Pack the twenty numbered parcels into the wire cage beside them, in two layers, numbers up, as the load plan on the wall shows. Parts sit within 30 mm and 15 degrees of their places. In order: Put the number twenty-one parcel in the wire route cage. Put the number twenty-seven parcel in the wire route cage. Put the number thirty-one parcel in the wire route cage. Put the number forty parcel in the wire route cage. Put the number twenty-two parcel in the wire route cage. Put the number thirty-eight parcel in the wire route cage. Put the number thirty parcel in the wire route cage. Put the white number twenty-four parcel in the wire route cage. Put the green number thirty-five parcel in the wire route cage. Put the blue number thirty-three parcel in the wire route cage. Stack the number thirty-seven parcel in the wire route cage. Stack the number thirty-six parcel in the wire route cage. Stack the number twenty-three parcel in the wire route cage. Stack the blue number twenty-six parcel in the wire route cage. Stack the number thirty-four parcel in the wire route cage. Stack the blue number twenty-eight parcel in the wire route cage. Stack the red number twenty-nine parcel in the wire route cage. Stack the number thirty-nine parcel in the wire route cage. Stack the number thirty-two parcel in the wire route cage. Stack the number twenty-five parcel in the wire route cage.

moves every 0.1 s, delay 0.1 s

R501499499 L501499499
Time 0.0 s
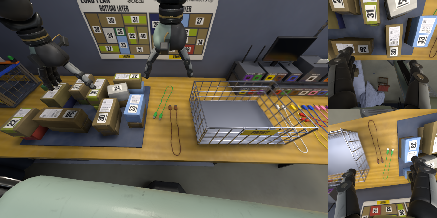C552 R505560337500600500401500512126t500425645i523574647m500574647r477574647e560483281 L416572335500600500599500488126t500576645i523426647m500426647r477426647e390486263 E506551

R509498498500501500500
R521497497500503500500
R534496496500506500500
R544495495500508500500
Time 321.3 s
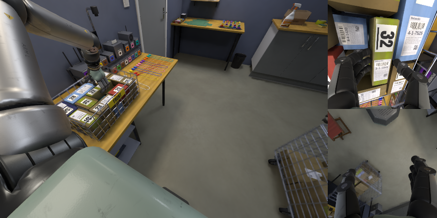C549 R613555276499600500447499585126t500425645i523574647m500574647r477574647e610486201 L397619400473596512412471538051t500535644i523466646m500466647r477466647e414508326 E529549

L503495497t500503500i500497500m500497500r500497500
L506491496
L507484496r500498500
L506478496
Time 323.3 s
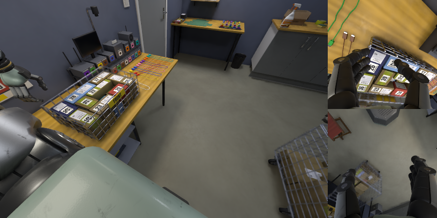C549 R614555276499600500447499584126t500425645i523574647m500574647r477574647e610486201 L344597354501599511513489598057t500538644i523464646m500463647r477464647e393494288 E529549

L462499468496527501500
L461499467497527502500
L462499467497527502500
L462500467497527502500
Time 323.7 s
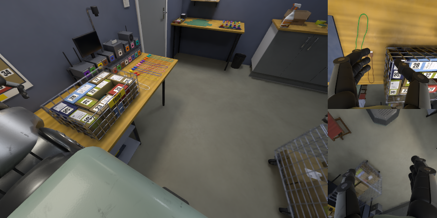C549 R614555276499600500447499584126t500425645i523574647m500574647r477574647e610486201 L327597340503600505552494585057t500538644i523464646m500463647r477464647e390498291 E529549

L465504470497525503500
L471509475498522503500
L480512483498517502500
L489513489499512502500
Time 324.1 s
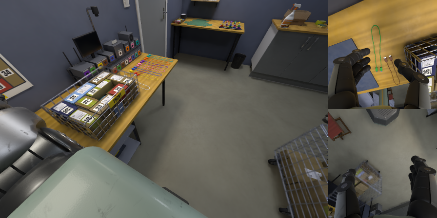C549 R614555276499600500447499584126t500425645i523574647m500574647r477574647e610486201 L314600330501600500577499563057t500538644i523464646m500463647r477464647e386504293 E529549

L496508494500507501500
L500501498500502501500
hold
hold
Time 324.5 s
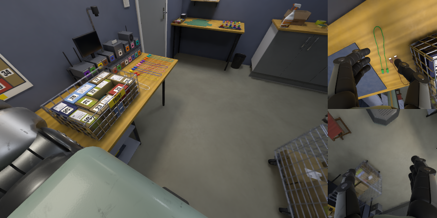C549 R614555276499600500447499585126t500425645i523574647m500574647r477574647e610486201 L312603329500600500581500559057t500538644i523464646m500463647r477464647e386505293 E529549

L500499499
B494501506
B483503517
B471505529
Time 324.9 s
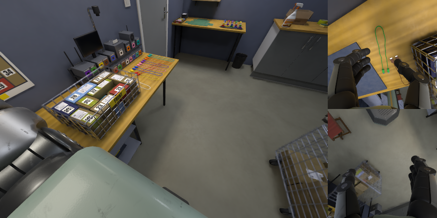C549 R613556276499600500447499585126t500425645i523574647m500574647r477574647e609486199 L312602328499600499581501559057t500538644i523464646m500463647r477464647e384505291 E529549

B460506540
B452507548
B444508556
B440508560
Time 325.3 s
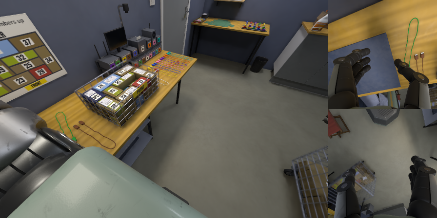C549 R613555276499600501446499584126t500425645i523574647m500574647r477574647e610486200 L312603328500600500581500559057t500538644i523464646m500463647r477464647e386505293 E529549

B437508564
B436508565
B439508562
B442507559
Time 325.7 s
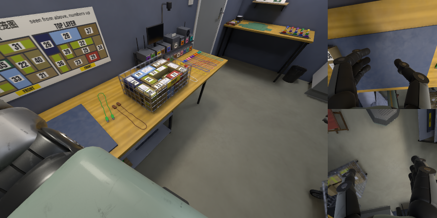C549 R614555276499600500447499585126t500425645i523574647m500574647r477574647e611486201 L312603329500600500581500559057t500538644i523464646m500463647r477464647e386505293 E529549

B450506551
B458506544
B468505534
B479503522
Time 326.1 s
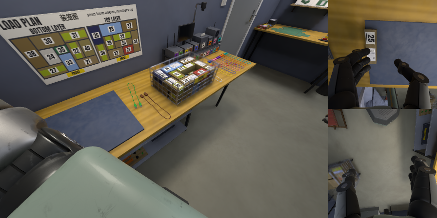C549 R614555276500600501447499585126t500425645i523574647m500574647r477574647e611486202 L313603329500600500581500559057t500538644i523464646m500463647r477464647e387505294 E529549

B491502510
hold
hold
hold
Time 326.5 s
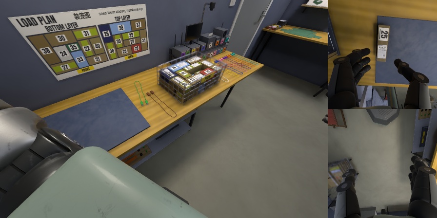C549 R614555276499600500447499585126t500425645i523574647m500574647r477574647e610486201 L313603329500600500581500559057t500538644i523464646m500463647r477464647e386505293 E529549

hold
hold
hold
hold
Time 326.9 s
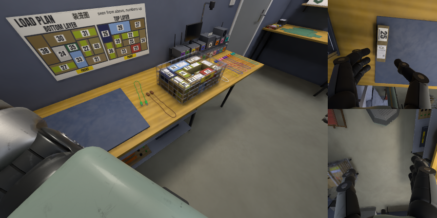C549 R614555276499600501447499584126t500425645i523574647m500574647r477574647e610486201 L312603329500600500581500559057t500538644i523464646m500463647r477464647e386505293 E529549

hold
hold
L501510497
L501523494
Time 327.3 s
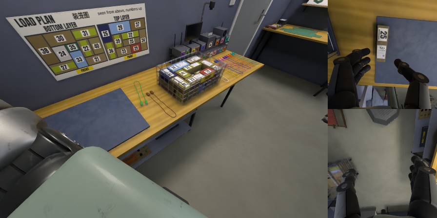C549 R614555276499600500447499585126t500425645i523574647m500574647r477574647e610486201 L312604329499600500581501559057t500538644i523464646m500463647r477464647e385506293 E529549

L501536494
L501541496501501500500
L502543498
L501541499500500500500
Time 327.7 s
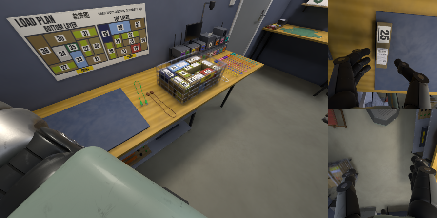C549 R614555276499600500447499584126t500425645i523574647m500574647r477574647e610486201 L313622327500600500581500558057t500538644i523464646m500463647r477464647e381514295 E529549

L501536498
L500529498
L500521499
L501515499
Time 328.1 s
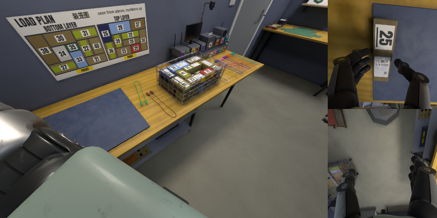C549 R614555276499600500447499585126t500425645i523574647m500574647r477574647e610486201 L313636327500600500581500558057t500538644i523464646m500463647r477464647e378522297 E529549

L500507499
hold
hold
hold
Lt500497500i500503500m500504500r500504500
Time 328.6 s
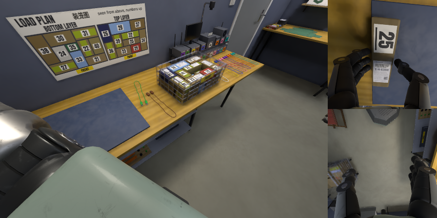C549 R614555276499600500447499585126t500425645i523574647m500574647r477574647e610486201 L313638327500600500581500558057t500538644i523464646m500463647r477464647e378524297 E529549

Lt500493500i500507500m500507500r500507500
Lt500490500i500510500m500510500r500510500
Lt500496500i500505500m500505500r500505500
Lt500500501i500500501m500501500r500501500
Lt500495499i500501499m500502499r500502499
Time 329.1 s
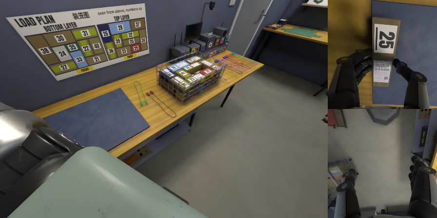C549 R614555276499600500447499584126t500425645i523574647m500574647r477574647e610486201 L313638327500600500581500558046t500534645i523469647m500469647r477469647e378524297 E529549

Lt500489498i500505499m500505499r500505499
Lt500484496i500507498m500507498r500507498
L501491499
L502478499500499500500i500508498m500508498r500509498
L505465502500494500500i500508499
L512456506500487500500
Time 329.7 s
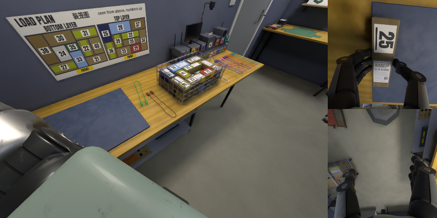C549 R614555276499600500447499584126t500425645i523574647m500574647r477574647e611486201 L314632328500600500580500560044t500532645i523470646m500470646r477470646e380518296 E529549

L519454511500482500500m500508499
L526456516501479500500
L531462520500477499500
L534466522500475499500
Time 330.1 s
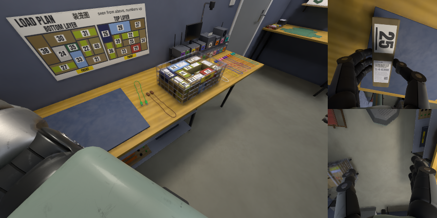C549 R614555276499600500447499585126t500425645i523574647m500574647r477574647e610486201 L323613334500600500560500580044t500532645i523470647m500470647r477470646e388503294 E529549

L536471524500475499500e515479495
L538474525500476500500e513483496
L540477526500476500500e513486498
L540480526500475499500e512489501
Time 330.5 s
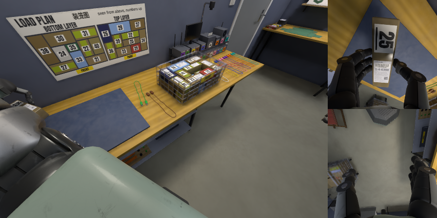C549 R614555276499600500447499584126t500425645i523574647m500574647r477574647e610486201 L339601345499600500526500597044t500532645i523470647m500470647r477470646e394495292 E529549

L541483527500475499500
L542485528500475499500
L543488528500475499500
L543490528500475500500
